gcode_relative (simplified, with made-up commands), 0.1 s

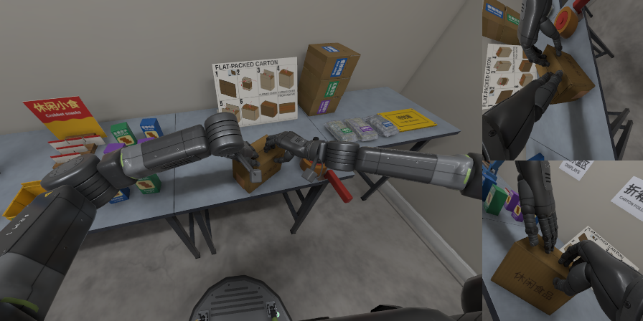R 499 -164 929, 37 31 -88, 67 57 48, 32, tips 16 24 124, 21 70 125, 4 71 125, -13 64 121, -28 67 109. L 446 -20 936, 14 37 -92, -61 76 22, 29, tips 55 -104 74, 26 -144 96, 4 -152 103, -18 -144 97, -40 -123 85. Base. Head -6 46. Camera 92 -10 1374, 66 -7 -75, -11 -99 0

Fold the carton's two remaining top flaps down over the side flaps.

T1 G91 G1 X0.0 Y0.0 Z0.0 A0.0 B0.0 C0.0 S29.8
T1 M100 (middle) 0.0 1.0 0.7
T2 G91 G1 X-0.6 Y-0.8 Z0.5 A0.7 B0.1 C0.0 S14.3
